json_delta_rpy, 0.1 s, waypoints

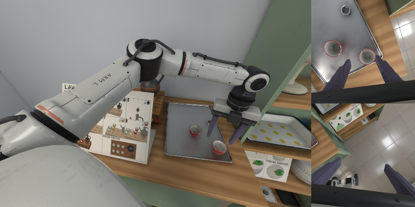R 365 -321 316, 25 -7 -97, -26 -97 0, 128. L 537 46 102, 0 0 -100, 23 -97 0, 73. Base. Head 40 37. Camera 137 56 497, 61 52 -60, 65 -76 0

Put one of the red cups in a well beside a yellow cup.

{"right": {"position": {"x": 0.0, "y": 0.1, "z": 0.0}, "rotation": {"roll": 0.3, "pitch": 0.3, "yaw": 0.6}}, "left": {"position": {"x": 1.2, "y": -9.0, "z": -12.2}, "rotation": {"roll": -0.3, "pitch": -0.5, "yaw": -0.1}}}
